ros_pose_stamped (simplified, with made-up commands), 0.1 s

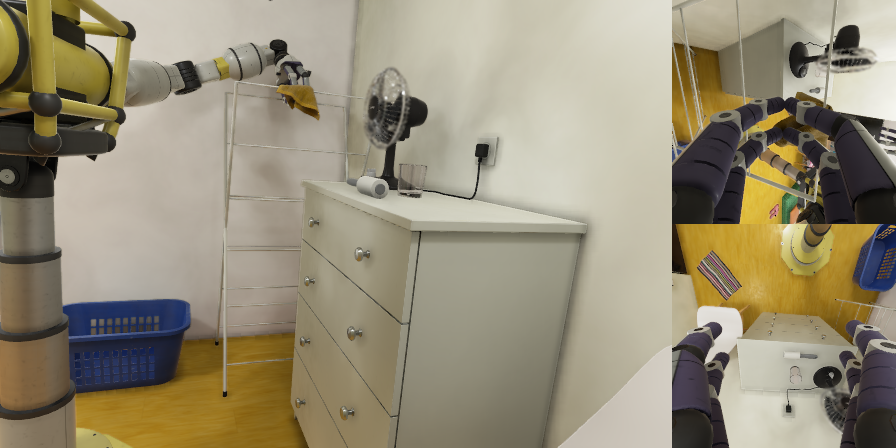R 552 -98 1428, 0 0 -100, -31 95 0, 202, tips 29 -117 235, 29 116 235, -29 116 235, -29 -116 235. L 656 810 1274, 32 -68 -66, 15 -66 74, 0, tips 29 12 234, 29 -11 235, -29 -14 235, -29 10 235. Camera 595 -1081 1067, 13 98 -17, 99 -12 8
right_pose: {position: {x: 0.5519, y: -0.0982, z: 1.4278}, orientation: {x: -0.155, y: 0.988, z: 0.000, w: 0.000}}
right_gripper: {position: 0.2017}
right_thumb: {thumb_x: 0.0295, thumb_y: -0.1166, thumb_z: 0.2346}
right_index: {index_x: 0.0295, index_y: 0.1164, index_z: 0.2347}
right_middle: {middle_x: -0.0295, middle_y: 0.1164, middle_z: 0.2347}
right_ring: {ring_x: -0.0295, ring_y: -0.1164, ring_z: 0.2347}
left_pose: {position: {x: 0.6556, y: 0.8104, z: 1.2744}, orientation: {x: 0.902, y: 0.133, z: 0.121, w: 0.393}}
left_gripper: {position: 0.0000}
left_thumb: {thumb_x: 0.0295, thumb_y: 0.0117, thumb_z: 0.2338}
left_index: {index_x: 0.0295, index_y: -0.0105, index_z: 0.2346}
left_middle: {middle_x: -0.0295, middle_y: -0.0143, middle_z: 0.2348}
left_ring: {ring_x: -0.0295, ring_y: 0.0104, ring_z: 0.2347}

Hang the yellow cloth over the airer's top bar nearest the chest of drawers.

right_index: {index_x: 0.0295, index_y: 0.1163, index_z: 0.2347}
right_middle: {middle_x: -0.0295, middle_y: 0.1163, middle_z: 0.2347}
right_ring: {ring_x: -0.0295, ring_y: -0.1163, ring_z: 0.2347}
left_pose: {position: {x: 0.6553, y: 0.8102, z: 1.2745}, orientation: {x: 0.902, y: 0.133, z: 0.121, w: 0.393}}
left_gripper: {position: 0.0105}
left_thumb: {thumb_x: 0.0295, thumb_y: 0.0207, thumb_z: 0.2348}
left_index: {index_x: 0.0295, index_y: -0.0163, index_z: 0.2345}
left_middle: {middle_x: -0.0295, middle_y: -0.0203, middle_z: 0.2338}
left_ring: {ring_x: -0.0295, ring_y: 0.0164, ring_z: 0.2337}
